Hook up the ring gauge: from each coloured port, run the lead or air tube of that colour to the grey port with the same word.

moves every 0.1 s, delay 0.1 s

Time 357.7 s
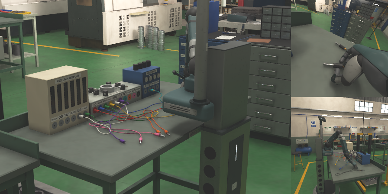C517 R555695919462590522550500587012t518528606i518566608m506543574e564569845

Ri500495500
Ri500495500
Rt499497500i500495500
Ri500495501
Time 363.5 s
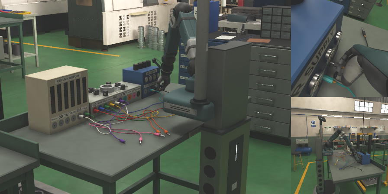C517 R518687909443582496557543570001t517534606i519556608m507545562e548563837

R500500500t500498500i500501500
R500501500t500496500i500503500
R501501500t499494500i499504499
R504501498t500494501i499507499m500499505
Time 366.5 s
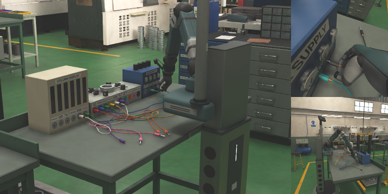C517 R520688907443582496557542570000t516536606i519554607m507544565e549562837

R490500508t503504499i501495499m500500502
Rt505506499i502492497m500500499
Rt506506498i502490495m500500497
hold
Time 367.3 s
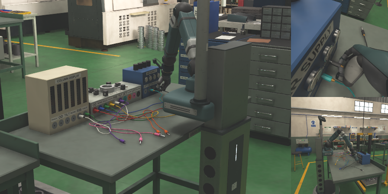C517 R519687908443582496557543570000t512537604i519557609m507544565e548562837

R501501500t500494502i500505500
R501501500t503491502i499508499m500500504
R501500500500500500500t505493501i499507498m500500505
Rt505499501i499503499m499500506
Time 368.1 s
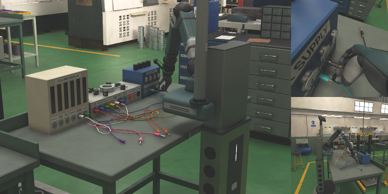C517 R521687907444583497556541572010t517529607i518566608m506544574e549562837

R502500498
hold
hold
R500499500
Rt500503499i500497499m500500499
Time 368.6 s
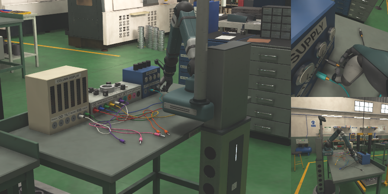C517 R522688906445583497556540573010t517529606i518565608m506544574e549561836

Rt500501500i499499500m500500501
Rt500503499i500496499m500500499
Rt500499500i499500500m500500501
Rt500500501i500500501
Rt500503501i500495501
Ri501495500
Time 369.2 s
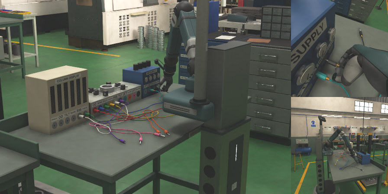C517 R522687906445583497556540573007t517531606i518563608m506543574e549561836

Rt500504500i501494500
Rt500503499i501496499
Rt500502500
Rt500502500
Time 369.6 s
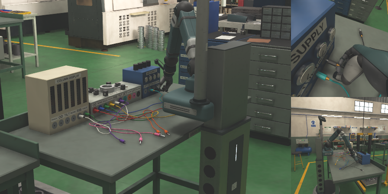C517 R522687906445583497556540573000t518535606i519557608m506543575e549561836

Rt500499499i500498499m500500499
Rt501504497i501493497m500500497
Rt501509494i502489494
Rt501510495m500500497
Rt501508496i502492496m500500497
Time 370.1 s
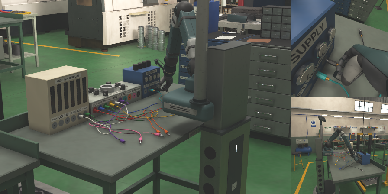C517 R522687906445583497556540573000t518537605i519552606m506543572e549561836

Rt501507497i501493497m500500497
Rt501505498i500494498m500500497
R498499501i498495497m500500497
Rt500503499i500496498m500500497
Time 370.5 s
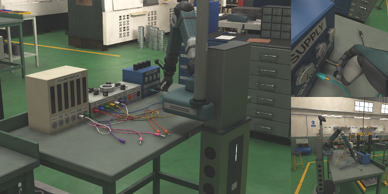C517 R522687906444583497556540573000t518537605i519552607m506543568e549561836

Ri500497499m500500497
R499500501t500502499i500498499m500501498
Rt500501500m500501500
Ri500498500m500500502
R499500501m500500504
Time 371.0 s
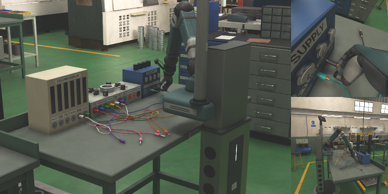C517 R522687907444583497556540573000t517536606i519553608m506544565e549561836

R496500502i500499500
R493500503t501501500m500500504
R493500503500500500500
R493500504500500500500
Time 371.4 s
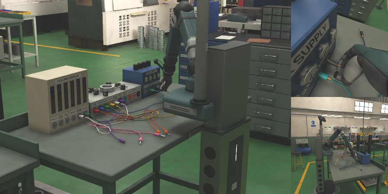C517 R520687907444583497556540573000t517536606i519554609m506544570e549561836

R492500506m500500502
R491500507500500500500
Ri501496499
Rt503503499i501493497m500500499
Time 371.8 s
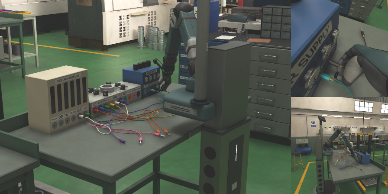C517 R519687908443582497556541572001t514535606i518557610m506544572e548562837

Rt503506497i502491495m500500497
R499500501
R499500501t501505498i501493497
R500500501t500502500i500498500m500500501
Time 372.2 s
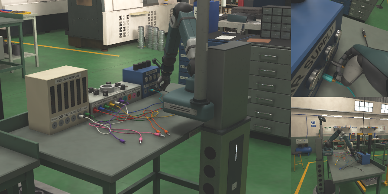C517 R518687908443582497556541572001t517534606i519557609m507544569e548562837

R501500500t500499500i500501500m500500502
Rt500497501i500503500
Rt500495501i499505499
Rt500492501i499509498m500500502
Rt500497499i499506498
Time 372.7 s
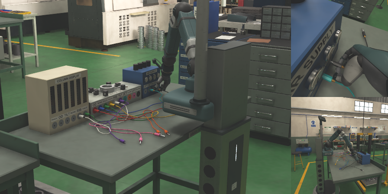C517 R518687908444583497555541573006t516531607i518560610m507544571e548562837

Rt501501499i500502499m500500502
R501500499m500500502
R504500498
R507500496
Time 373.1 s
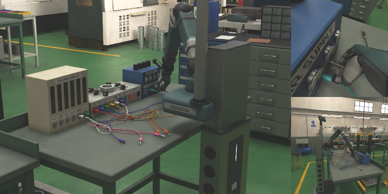C517 R518687908444583497556541572011t517529607i517565608m507544573e548562837

R508500495501500499500
R507499495
R504499497
R502500499
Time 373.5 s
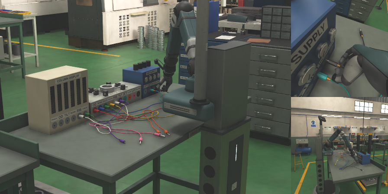C517 R521687906444583497556540573010t517529607i518565608m507544574e549561836

hold
hold
R499500501
Rt500502499i500496499m500500499
Rt500501500i500498500m499500500
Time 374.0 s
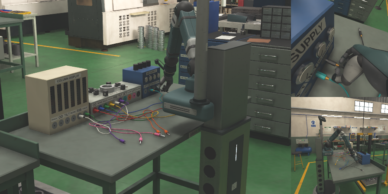C517 R522687906444583497556540573010t517529607i518565608m507544574e549561836

Rt500503498i501496498m500500499
Rt500500501i500501500m500500501
Rt500499500i500501500
Rt500503501i500496501
Rt500504500i500496500
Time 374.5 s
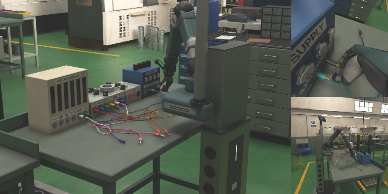C517 R522687906444583497556540573007t517531606i518563608m506543574e549561836

Ri500495500
Rt500503500i500496500
hold
Rt500502500i500498500
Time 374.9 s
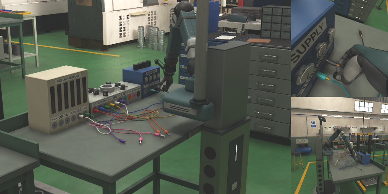C517 R522687906444583497556540573000t518535607i518557608m506543574e549561836

Rt500499499i500498499
Rt501505496i502493496m500500498
Rt502511493i503488493m500500497
Rm500500497
Rt501508496i502492496m500500497
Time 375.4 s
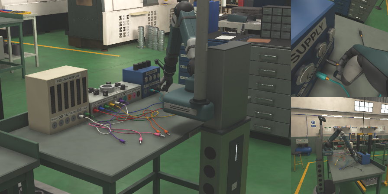C517 R522687906444583497556540573000t518538605i519553606m506543572e549561836

Rt500507497i501493497m500500497
Rt501506498i501494498m500500497
R499499501t500505498m500500497
Rt501504498i501496498m500500497
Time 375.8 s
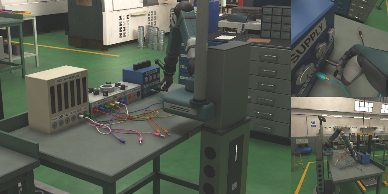C517 R522687906444583497556540573000t518538605i519553607m507543568e549561836

R499500501t500503499i500496499m500500497
Rt500502499i499497499m500500497
Ri500498499m500501499
Rt500502500i500498499m500501501
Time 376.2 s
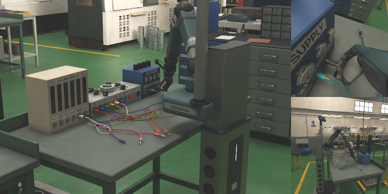C517 R522687906444583497556540573000t517537606i519553608m507544565e549561836

Rt501504499i501497498m500500503
Rt502511495i502489494
Rt503519488i504482487m500500501
Rt504524483i505478482m500501498
R498500501m500500497
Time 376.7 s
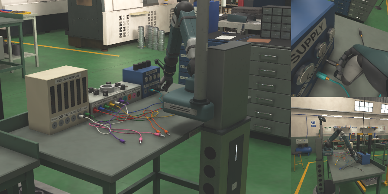C517 R522687906444583497556540573000t517538605i520552607m507544567e549561836

R496500502m500500497
R493500503500499500500i505479483m500500498
R491500505m500501498
R491500506500500500500
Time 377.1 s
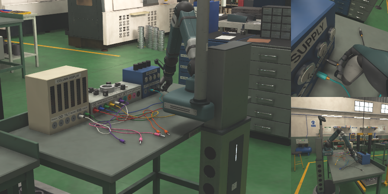C517 R521687906444583497556540573000t516539605i519552607m507544564e549561836

R490499507
R489499508500499500500
hold
R494500505
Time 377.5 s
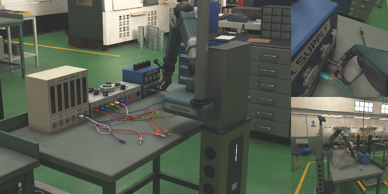C517 R519687907443582497556541572000t516540604i519553607m507545563e548562837

hold
hold
R498500502t505519487i505481486m500500501
R500500500500500500500t503508495i502493494m500500502
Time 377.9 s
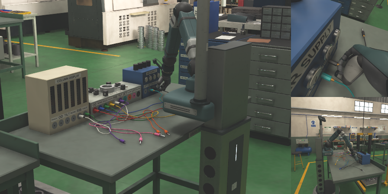C517 R519687908443582497556541572000t516540604i519553607m507545563e548562837

R501500500t502494502i499508500m500500506
R501499500t501489502i498513501m500500508
Rt500487502i496514501
R502500500500500500500i497509501m500499505
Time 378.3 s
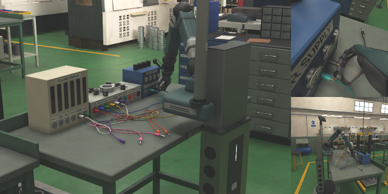C517 R519687908444582497556541572002t518535606i519559607m507545568e548562836

Rt500496500i499502500m500499504
hold
R501499500t500499500i500501500
R507491499500500499500i500501500
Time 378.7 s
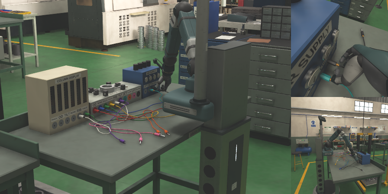C517 R519687908444583497556541572014t518526606i517567608m507544574e548562836

R515482497
R523474492500499498500
R528471487501498497500
R536475486503494494500
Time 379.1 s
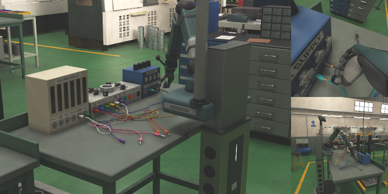C517 R525680906445584497557540572015t517526606i517568608m507544574e552556832

R544482488505489491500
R548492492507484487500
R551499494509480484500
R551502494509478481500
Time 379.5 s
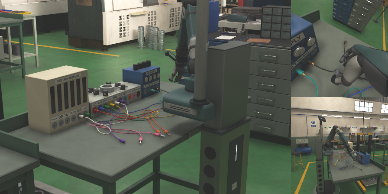C517 R543673901457590496549527583015t517526606i517568608m507544574e560549823

R551503491508478479500
R551503489508478478500
R550503486507478476500
R549504483506479475500
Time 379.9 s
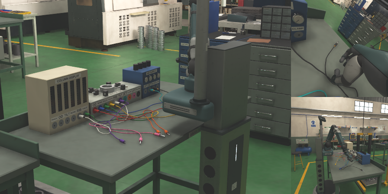C517 R566674897486599499524504597015t517526606i517568608m507544574e567548820

R547504480505479474500
R545504478503480473500
R543506476502481472500
R540512476501483473500
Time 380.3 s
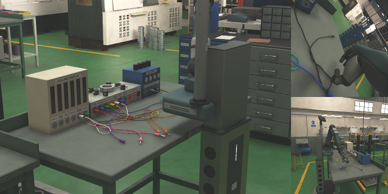C517 R586675890523597508492494599015t517526606i517568608m507544574e572547818

R534519478500486475500
R523525485500491483500
R512527492500496492500
R504517497
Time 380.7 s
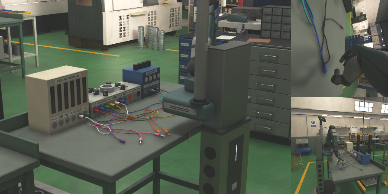C517 R601682881551584517470499595015t517526606i517568608m507544574e579551824

R501506499
R501500499
hold
hold
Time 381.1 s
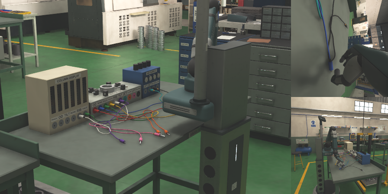C517 R602687880553583518469499595015t517526606i517568608m507544574e581555828

hold
R504507500499500499500
R508515500499500498500
R507517500499500498500
